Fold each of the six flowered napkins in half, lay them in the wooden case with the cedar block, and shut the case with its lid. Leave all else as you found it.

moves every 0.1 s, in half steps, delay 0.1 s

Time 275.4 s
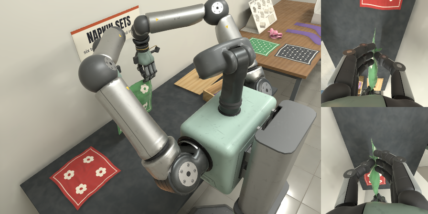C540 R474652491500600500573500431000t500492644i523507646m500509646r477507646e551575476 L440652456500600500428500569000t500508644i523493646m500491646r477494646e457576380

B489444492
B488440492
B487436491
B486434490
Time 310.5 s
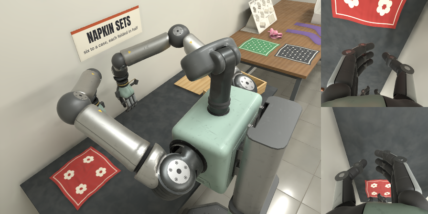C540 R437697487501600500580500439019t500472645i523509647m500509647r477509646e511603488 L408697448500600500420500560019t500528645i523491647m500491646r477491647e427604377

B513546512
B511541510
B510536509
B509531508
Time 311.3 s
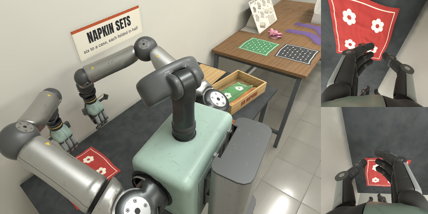C540 R405697460500600500583500444019t500472645i523509647m500509647r477509646e478603465 L378697419500600500417500555019t500528645i523491647m500491646r477491647e401604349

hold
hold
hold
R501498498
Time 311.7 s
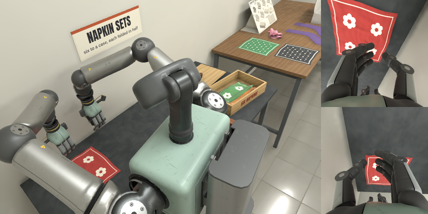C540 R404697458500600500583500444019t500472645i523509647m500509647r477509646e477603464 L377696418500600500417500555019t500528645i523491647m500491646r477491647e399604348

hold
hold
hold
hold
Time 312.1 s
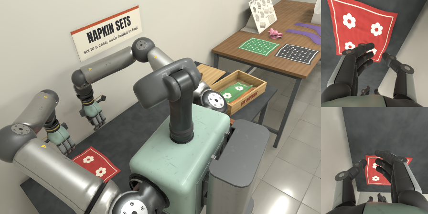C540 R403697458500600500583500444019t500472645i523509647m500509647r477509646e477603464 L376697418500600500417500555019t500528645i523491647m500491646r477491647e399604348

R495504489500502500500 L493504493500502500500
R488512479500504500500 L481512482500504500500
R480520466500508500500 L469520474500508500500
R476526461500510500500 L463524469500510500500
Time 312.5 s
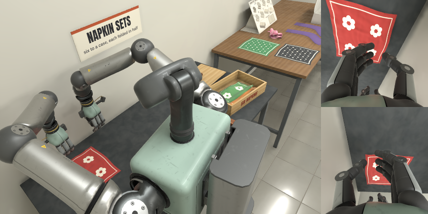C540 R402698456500600500582500443019t500472645i523509647m500509647r477509646e475604462 L375698416500600500417500556019t500528645i523491647m500491646r477491647e399605347

R475528458502510501500 L461528465500510500500
R474526457502510501500 L461528465500510500500
R474526457500510500500 L462526466502510501500
R476526461500508500500 L463524469502510501500e484528489
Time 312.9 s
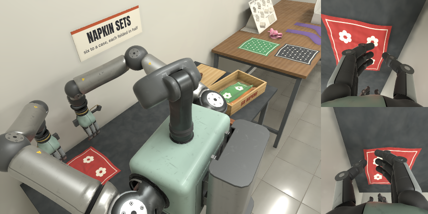C540 R397703449500600500578500438019t500472645i523509647m500509647r477509646e468609457 L367703410500600500421500562019t500528645i523491647m500491646r477491647e395608343

R480520466500506500500 L468520473499508502500e486530492
R486514475500506500500 L478516480499506502500e491520499
R494506488 L490506490
R502502497
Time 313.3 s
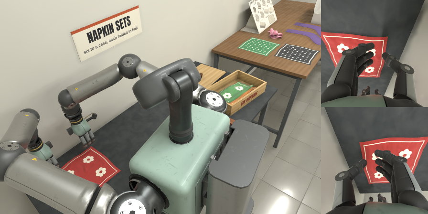C540 R391709440501600500574500433019t500472645i523509647m500509647r477509646e462613451 L358709404500600500426500567019t500528645i523491647m500491646r477491647e393612340

L504498501500500500500
hold
hold
hold
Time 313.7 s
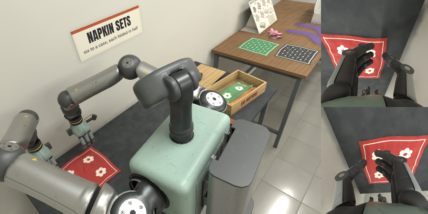C540 R391709440500600500574500433019t500472645i523509647m500509647r477509646e462614451 L358709403500600500426500568019t500528645i523491647m500491646r477491647e392613340

hold
R504498501
hold
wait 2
Lt500521500
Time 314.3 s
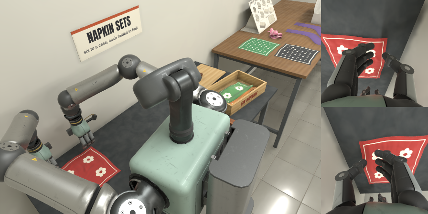C540 R391709440500600500574500433019t500472645i523509647m500509647r477509646e462614451 L358709403500600500426500568019t500528645i523491647m500491646r477491647e392613340

hold
Lt500518500
hold
hold
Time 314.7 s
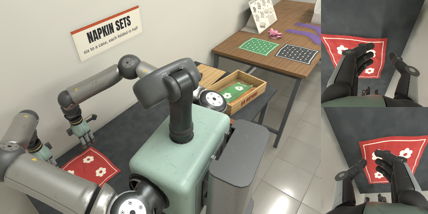C540 R391709440500600500574500433019t500472645i523509647m500509647r477509646e462614451 L358709403500600500426500568038t500546645i523491647m500491646r477491647e392613340

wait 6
L504498501
hold
hold
hold
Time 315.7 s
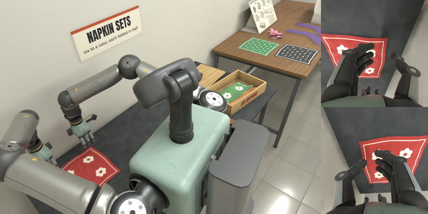C540 R391709440500600500574500433019t500472645i523509647m500509647r477509646e462614451 L358709404500600500426500568040t500549645i523491647m500491646r477491647e392612340

Rt500478500
hold
hold
hold
hold
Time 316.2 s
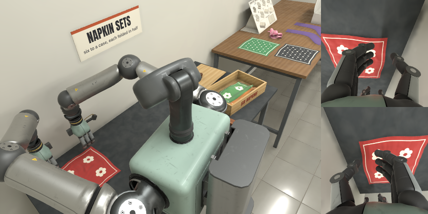C540 R391709440500600500574500433035t500456645i523509647m500509647r477509646e462614451 L358709404500600500426500568040t500549645i523491647m500491646r477491647e392613340

hold
hold
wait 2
R503514507 L505514503
R501530513 L507530507
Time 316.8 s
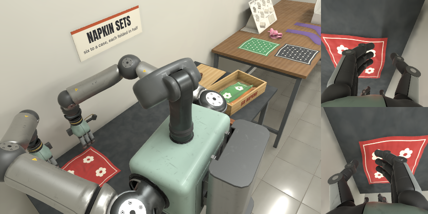C540 R391709440500600500574500433041t500451645i523509647m500509647r477509646e462614451 L358709404500600500426500568040t500549645i523491647m500491646r477491647e392613340

R499546516500498500500 L506544509497498500500
R500554514 L505552511
R501556508500498500500 L505558506500498500500e491552516
R502556504 L504556501e490552510
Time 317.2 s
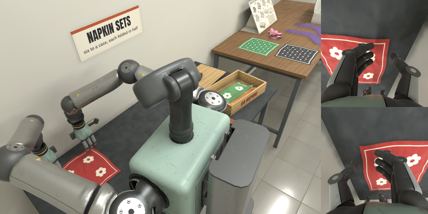C540 R390718443501600500574500433041t500451645i523509647m500509647r477509646e461620452 L359718406500600499426501567040t500549645i523491647m500491646r477491647e392618343

R503548500 L502548497e495540511
R504538498 L501536498e498532513
R503520500 L503520500
hold
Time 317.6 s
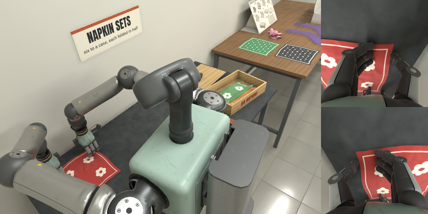C540 R390729443501600500575499434041t500451645i523509647m500509647r477509646e459626452 L359729406500600499425501566040t500549645i523491647m500491646r477491647e390626344

hold
hold
Lt500479499
Lt500480501
Lt500479500
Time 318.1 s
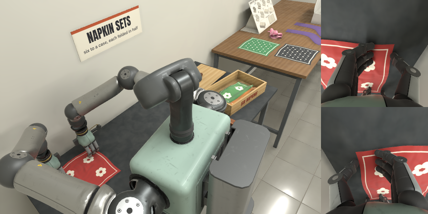C540 R390730443501600500575500434041t500451645i523509647m500509647r477509646e459627452 L359730406500600499425501566037t500546645i523491646m500491646r477491646e390627344

Lt500481499
Lt500481498
Lt500481498
Lt500482497
